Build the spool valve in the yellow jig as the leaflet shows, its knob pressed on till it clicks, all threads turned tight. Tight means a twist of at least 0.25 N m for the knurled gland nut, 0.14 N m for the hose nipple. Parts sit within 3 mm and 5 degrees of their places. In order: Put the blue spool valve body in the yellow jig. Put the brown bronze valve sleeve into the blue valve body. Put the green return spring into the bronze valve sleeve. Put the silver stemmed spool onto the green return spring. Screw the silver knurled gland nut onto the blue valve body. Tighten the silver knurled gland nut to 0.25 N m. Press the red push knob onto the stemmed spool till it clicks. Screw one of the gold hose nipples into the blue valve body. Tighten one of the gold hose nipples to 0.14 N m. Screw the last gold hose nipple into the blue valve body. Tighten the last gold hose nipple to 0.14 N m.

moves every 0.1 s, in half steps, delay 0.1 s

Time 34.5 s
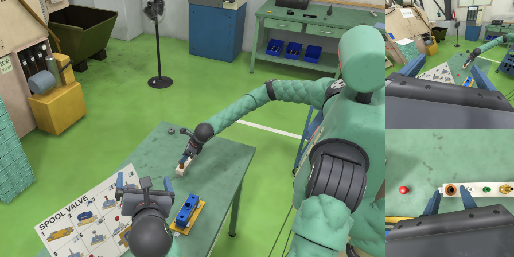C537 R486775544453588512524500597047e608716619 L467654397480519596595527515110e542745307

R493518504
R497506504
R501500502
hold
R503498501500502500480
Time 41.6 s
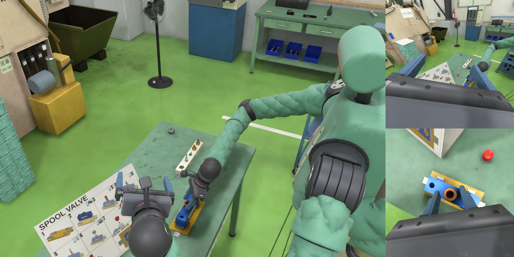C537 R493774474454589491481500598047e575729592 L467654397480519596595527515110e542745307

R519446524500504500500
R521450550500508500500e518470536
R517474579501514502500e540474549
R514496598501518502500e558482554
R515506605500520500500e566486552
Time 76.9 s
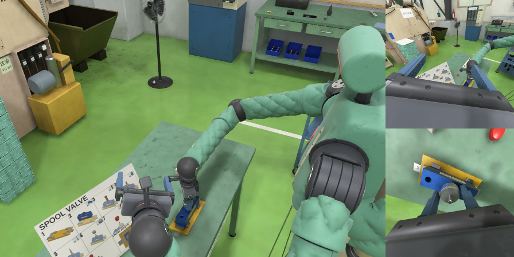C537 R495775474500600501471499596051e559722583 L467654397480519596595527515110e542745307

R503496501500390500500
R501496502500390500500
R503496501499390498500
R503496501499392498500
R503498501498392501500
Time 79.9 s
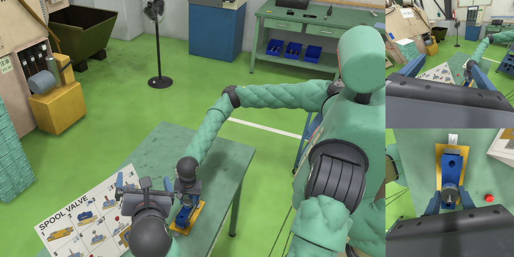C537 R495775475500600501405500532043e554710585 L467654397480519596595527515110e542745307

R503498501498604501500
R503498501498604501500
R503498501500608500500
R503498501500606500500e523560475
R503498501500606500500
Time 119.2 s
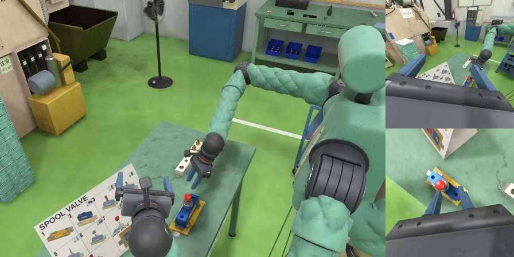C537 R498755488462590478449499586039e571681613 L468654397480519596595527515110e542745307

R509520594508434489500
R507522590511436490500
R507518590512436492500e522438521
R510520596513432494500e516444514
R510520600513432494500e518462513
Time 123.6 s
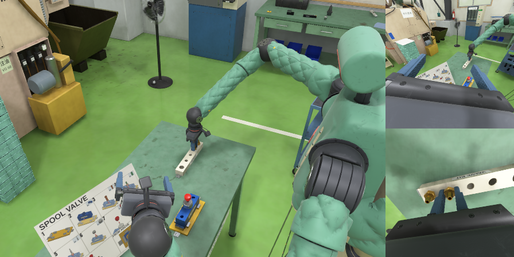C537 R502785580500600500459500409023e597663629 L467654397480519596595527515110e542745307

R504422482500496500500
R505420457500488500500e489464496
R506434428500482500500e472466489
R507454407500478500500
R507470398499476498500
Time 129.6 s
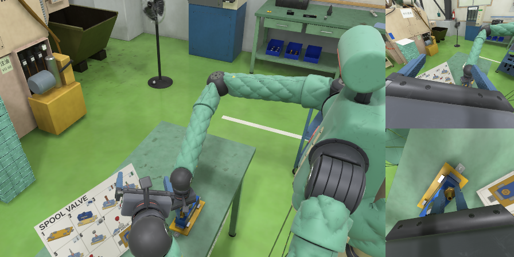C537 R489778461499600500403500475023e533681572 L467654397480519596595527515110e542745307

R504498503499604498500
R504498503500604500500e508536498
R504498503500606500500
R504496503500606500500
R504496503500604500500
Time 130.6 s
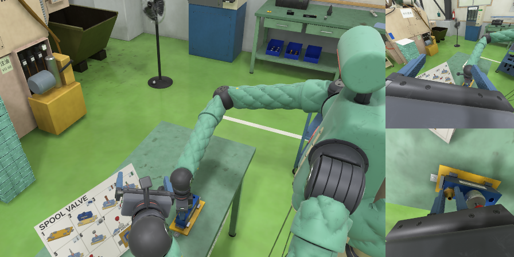C537 R489778461500600500504500600023e541700574 L467654397480519596595527515110e542745307

R504496503500604500500
R504496503500606500500
R504496503500604500500
R503496501500602500500e517546485
R503496501500598500500
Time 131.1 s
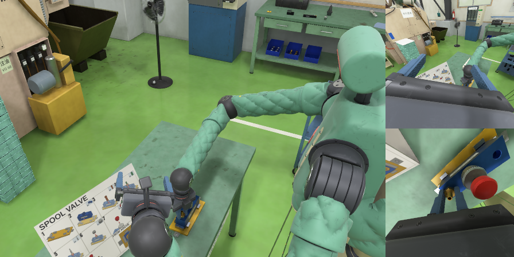C537 R489778462500600500585500553023e546713574 L467654397480519596595527515110e542745307

R503496501500562500500
hold
hold
R504496503500500500500
R504496503500500500512
hold
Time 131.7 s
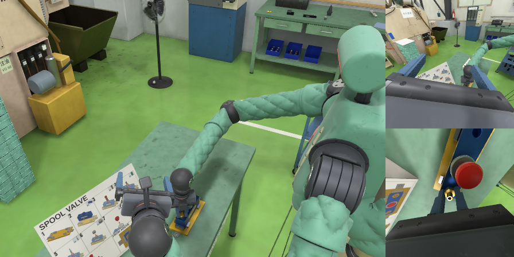C537 R489778462500600500598500519023e549719572 L467654397480519596595527515110e542745307

hold
hold
R502496499500492500500
R502496499500456500500
R502498499500416500500
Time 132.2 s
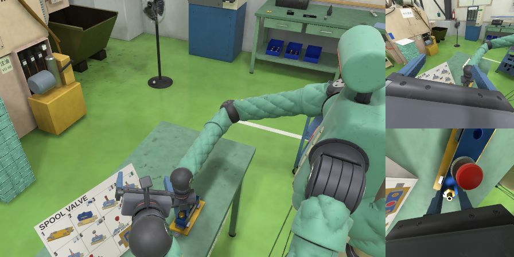C537 R489778462500600500595500532035e548717573 L467654397480519596595527515110e542745307

R503496501500394500500
R503496501500392500500e471448501
R503496501500394500500
R503496501500396500500
R503496501498392501500
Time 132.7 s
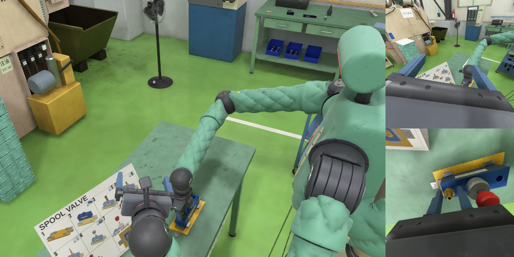C537 R489778462500600501534499594035e543706574 L467654397480519596595527515110e542745307

R503496501498394501500
R503496501500394500500e476454492
R503496501500392500500
R503496501500392500500
R503496501500392500500
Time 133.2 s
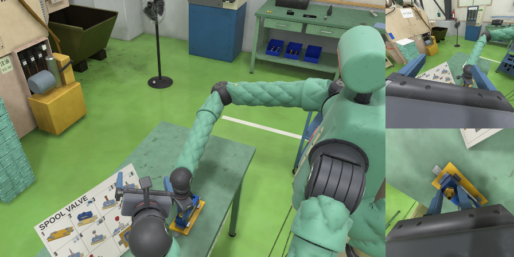C537 R489778462500600500439500579035e538694574 L467654397480519596595527515110e542745307

R503496501498392501500
R504498500498394501500
R503496501500392500500e481462485
R503496501500392500500
R501496502500392500500
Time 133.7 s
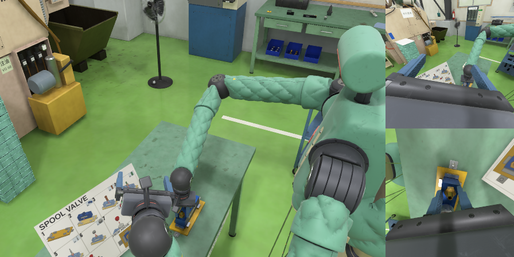C537 R489778462500600500401500490035e534684573 L467654397480519596595527515110e542745307

R503498501500396500500
R503496501500392500500
R503496501498392501500
R503498501498394501500e486470485
R504498500500392500500
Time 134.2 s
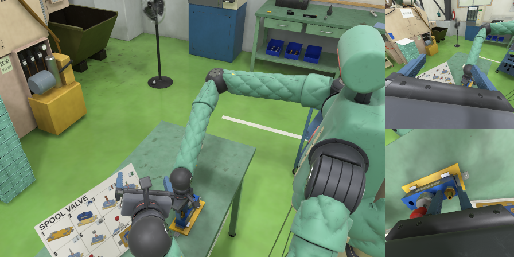C537 R489778462500600500454500411035e531675571 L467654397480519596595527515110e542745307

R503496501501392502500
R503496501500392500500
R503496501500392500500
R503498501500400500500
R503498501500438500500
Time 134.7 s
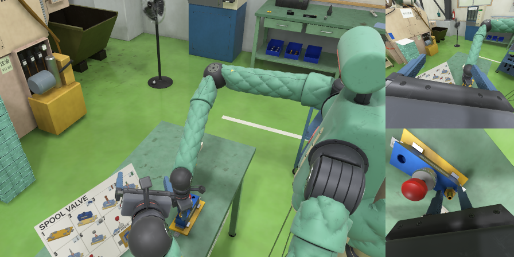C537 R489778462500600500551500414035e528667568 L467654397480519596595527515110e542745307

R503496501500478500500
hold
R503498501500500500484
R503498501
hold
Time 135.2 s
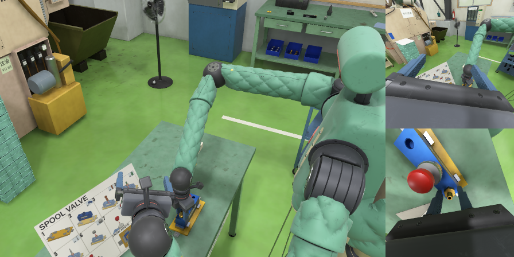C537 R489778461500600500566500425034e528665567 L467654397480519596595527515110e542745307

hold
hold
hold
R503496501501508502500
R503496501501546502500
R503496501500588500500
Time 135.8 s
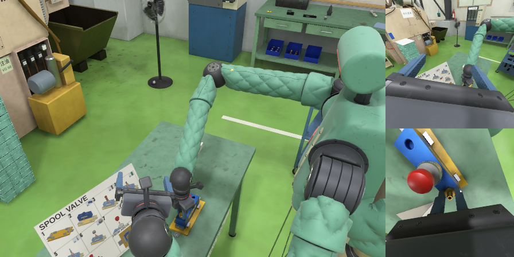C537 R489778462500600500560500420023e528666567 L467654397480519596595527515110e542745307

R503496501500606500500e504524504
R503496501500608500500
R503496501500608500500
R503496501500610500500
R503496501500608500500
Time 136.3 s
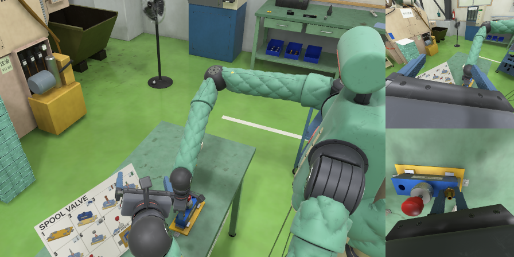C537 R489778462500600500476500403023e530671569 L467654397480519596595527515110e542745307

R504496503500612500500
R504496503500612500500
R504496503500608500500
R504496503500608500500
R504496503500610500500e508536498
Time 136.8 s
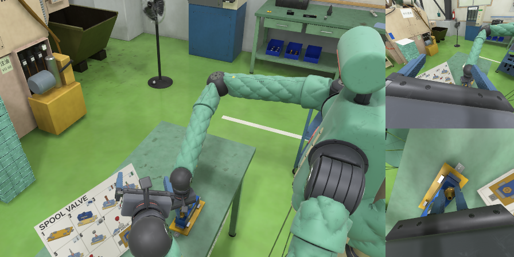C537 R489778461500600500405500470023e533681572 L467654397480519596595527515110e542745307

R504496503500610500500
R504496503500610500500
R504496503500610500500
R505496502500608500500
R504496503499608498500e511540495
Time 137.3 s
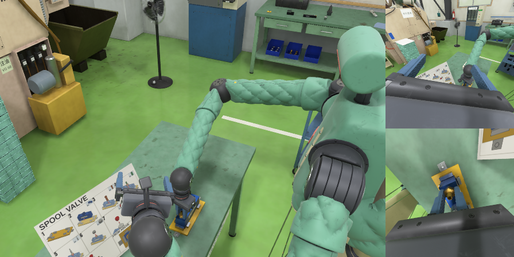C537 R489778461500600500425500567023e537691574 L467654397480519596595527515110e542745307

R504496503499610498500
R504496503500610500500
R504496503500608500500
R504496503501610497500
R504496503501612497500
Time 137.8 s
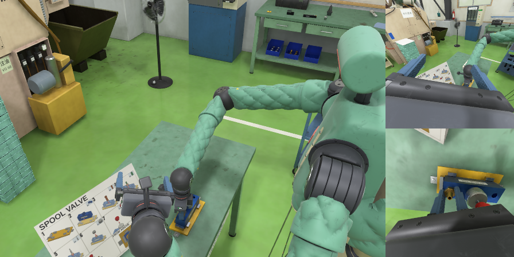C537 R489778462500600500517500599023e542702575 L467654397480519596595527515110e542745307

R503496501500608500500
R503496501500612500500e518548487
R504496500500612500500
R503496501500604500500
R504496503500566500500
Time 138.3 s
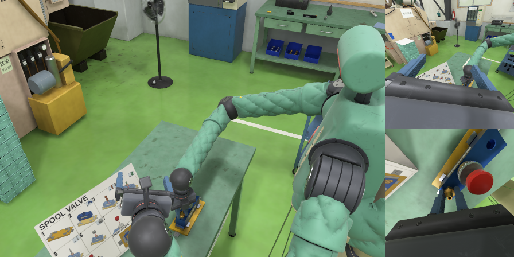C537 R489778462500600500594500535023e548716573 L467654397480519596595527515110e542745307

hold
hold
hold
R503496501500500500512
hold
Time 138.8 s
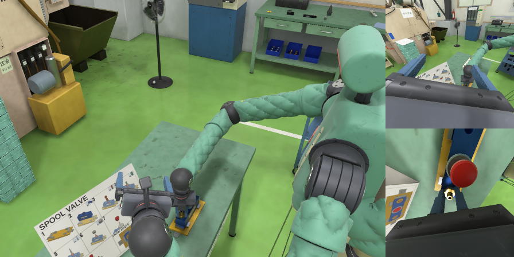C537 R489778462500600500600500507023e550720572 L467654397480519596595527515110e542745307

hold
hold
R504498500500496500500
R503498501500462500500
R503496501500420500500
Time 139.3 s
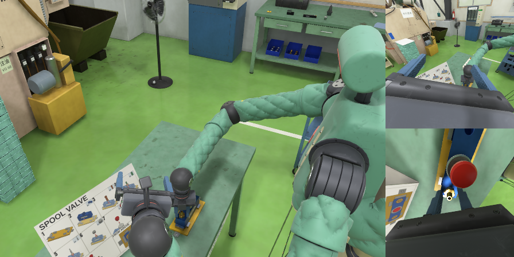C537 R489778462500600500599500512035e550720572 L467654397480519596595527515110e542745307

R502496499500400500500
R502496499500396500500e470446502
R503496501500394500500
R503496501500392500500
R503498501498392501500
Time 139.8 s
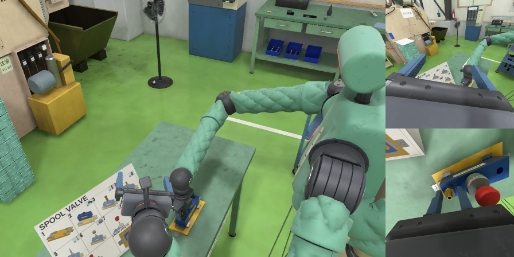C537 R489778462500600500549499587035e544707574 L467654397480519596595527515110e542745307

R504498503498392501500
R504496503500394500500
R504496500500392500500e475452490
R503496501498394501500
R501496502498394501500
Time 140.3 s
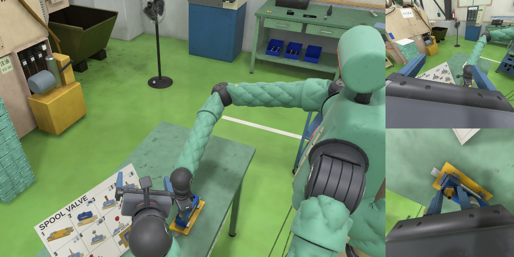C537 R489778462500600500452500588035e538695574 L467654397480519596595527515110e542745307

R503496501500394500500
R503496501501392502500
R502496499498394501500
R504498500500394500500
R503496501500392500500e481462485
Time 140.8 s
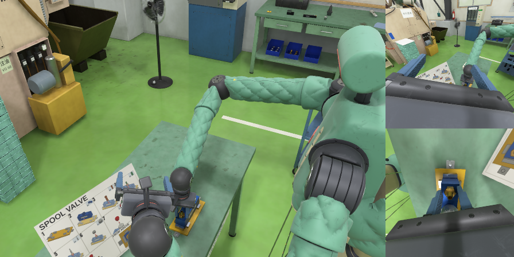C537 R489778462500600500400500507035e535685573 L467654397480519596595527515110e542745307

R503498501500394500500
R501496502500392500500
R503496501500390500500
R503496501500392500500
R504498500498392501500
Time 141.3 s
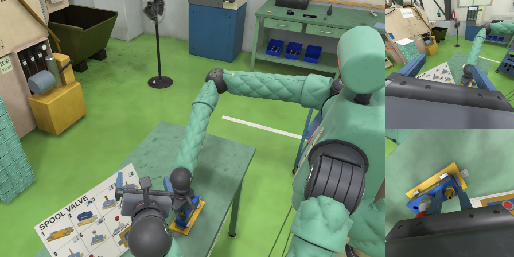C537 R489778462500600500441500419035e531675571 L467654397480519596595527515110e542745307

R503496501500392500500
R503498501500392500500e487472484
R503498501500394500500
R503496501500396500500
R503496501500428500500
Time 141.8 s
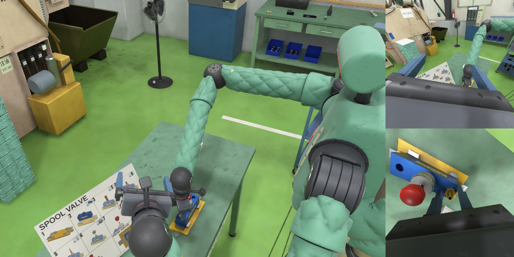C537 R489778462500600500537500407035e528667568 L467654397480519596595527515110e542745307

hold
R503498501500494500500
R503498501500500500484
hold
hold
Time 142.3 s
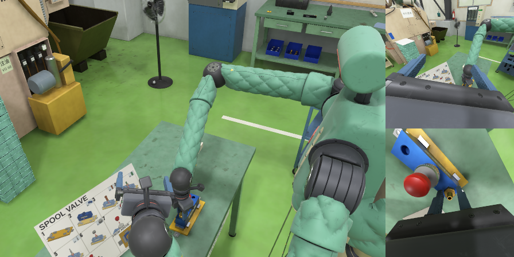C537 R489778462500600500556500417024e528666567 L467654397480519596595527515110e542745307

hold
R503496501500502500500
R503498501500536500500
R503498501501580502500
R503498501500600500500
R503498501500606500500
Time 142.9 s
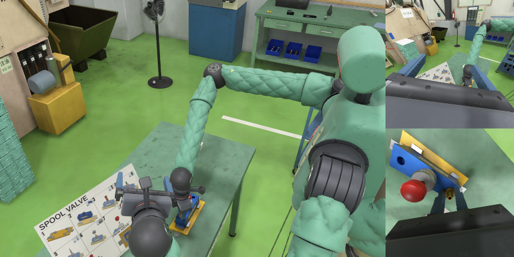C537 R489778462500600500520500402023e529669569 L467654397480519596595527515110e542745307

R503498501500606500500
R503498501500606500500e505530502
R503498501500608500500
R504496503500606500500
R504496503500608500500
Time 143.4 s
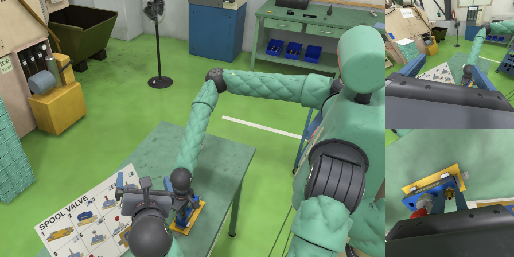C537 R489778461500600500428500430023e532677571 L467654397480519596595527515110e542745307

R504496503500606500500
R504496503500608500500
R504496503500610500500e508536498
R504496503500610500500
R504496503500606500500
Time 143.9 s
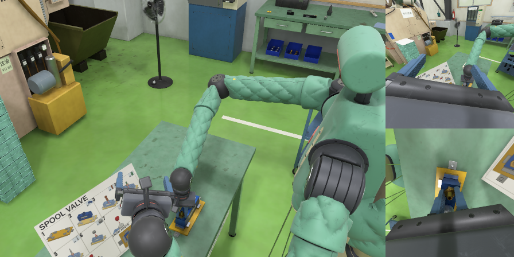C537 R489778461500600500403500523023e535686573 L467654397480519596595527515110e542745307

R504496503500606500500
R504496503499608498500
R504496503499606498500e511542495
R504496503502608499500
R505496502502608499500
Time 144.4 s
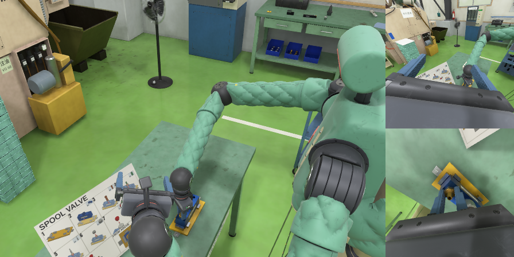C537 R489778461500600500458500591023e539695574 L467654397480519596595527515110e542745307

R505496502500608500500
R504496503500606500500
R504496503499606498500e515546490
R504496503499608498500
R503496501500608500500
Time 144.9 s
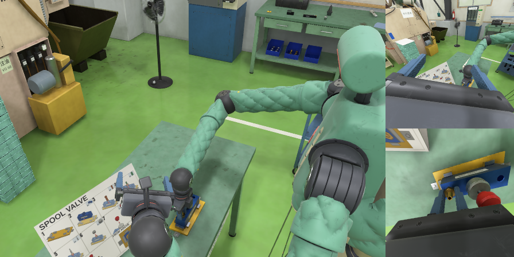C537 R489778462500600500563500578023e545710574 L467654397480519596595527515110e542745307

R504496500500608500500
R504496500500604500500e516548483
R503496501500570500500
R503496501499526498500
hold
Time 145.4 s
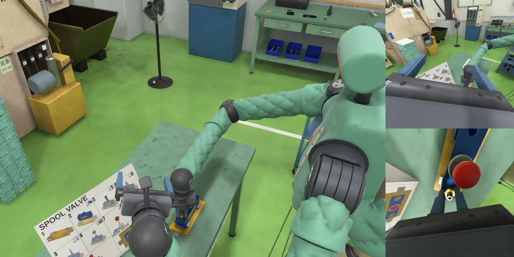C537 R489778462500600500600500510023e549719573 L467654397480519596595527515110e542745307

R503496501500500500500
hold
R503496501500500500512
hold
hold
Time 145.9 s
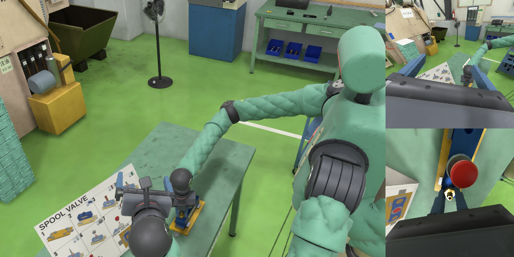C537 R489778462500600500600500507035e549719572 L467654397480519596595527515110e542745307

hold
R504498500500486500500
R504498500500446500500
R503496501500410500500
R501496502501396502500
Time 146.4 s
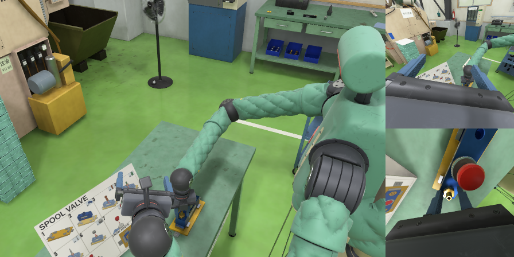C537 R489779462500600500594500533035e548717573 L467654397480519596595527515110e542745307

R503498501500392500500e473450500
R503496501500390500500
R503496501498392501500
R503496501498394501500e476452496
R503496501500394500500
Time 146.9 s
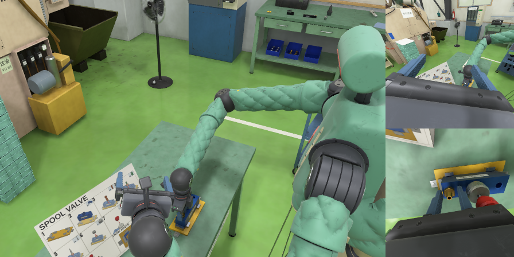C537 R489779462500600500523500597035e542704574 L467654397480519596595527515110e542745307

R503496501500392500500
R503498501500394500500
R503496501500392500500
R503496501500392500500
R503496501498392501500
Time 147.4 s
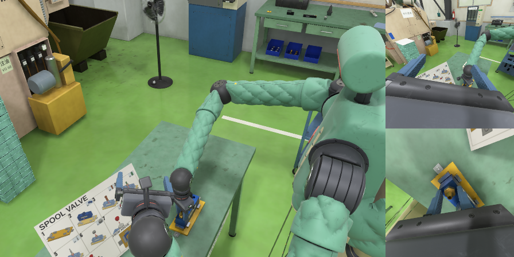C537 R489778462500600501430500571035e537692574 L467654397480519596595527515110e542745307

R503498501498394501500e483464488
R503496501500392500500
R502496499500392500500
R503498501500392500500
R503496501500392500500
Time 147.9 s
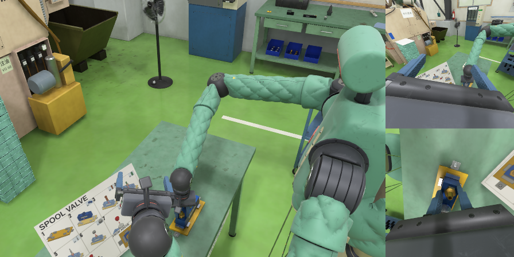C537 R489778462500600500405500469035e532680572 L467654397480519596595527515110e542745307

R503496501500392500500
R503496501498392501500e486470485
R503498501500394500500
R503496501500394500500
R503496501500392500500
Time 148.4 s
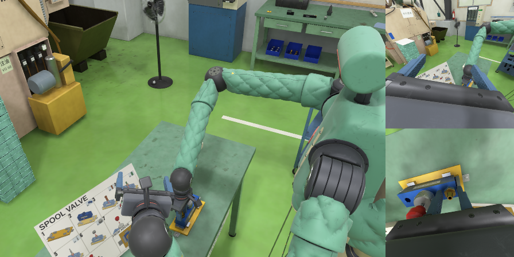C537 R489778462500600500475500403035e529671569 L467654397480519596595527515110e542745307

R503498501500392500500
R503498501500392500500
R503496501500404500500
R503496501500448500500e493492486
hold
